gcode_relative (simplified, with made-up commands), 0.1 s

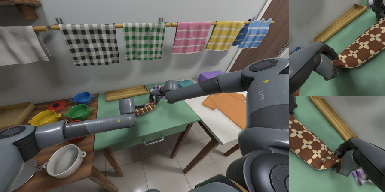R 631 -261 795, 0 2 -100, 93 36 1, 18, tips 18 34 122, 26 69 124, 6 68 123, -13 41 60. L 574 -48 795, 3 0 -100, -99 -11 -3, 17, tips 18 -33 122, 25 -67 124, 6 -67 123, -13 -41 60. Base. Head -17 40. Camera 131 -25 1318, 73 -23 -64, -30 -95 0

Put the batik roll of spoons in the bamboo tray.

T1 G91 G1 X0.0 Y0.0 Z0.0 A0.0 B0.0 C0.0 S20.6
T1 M100 (index) 0.4 1.1 1.0
T2 G91 G1 X0.0 Y0.0 Z0.0 A0.0 B0.0 C0.0 S20.3
